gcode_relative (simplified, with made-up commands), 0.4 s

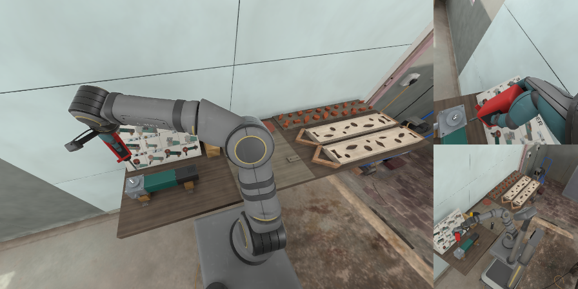R 398 376 316, 0 0 -100, 84 54 0, 36, tips 13 14 105, 17 62 105, 3 63 105. Base. Camera 15 139 674, 63 -17 -76, -27 -96 0

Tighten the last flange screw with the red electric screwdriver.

G91 G1 X-26.1 Y25.4 Z9.6 A-0.4 B0.3 C-14.9 S20.4
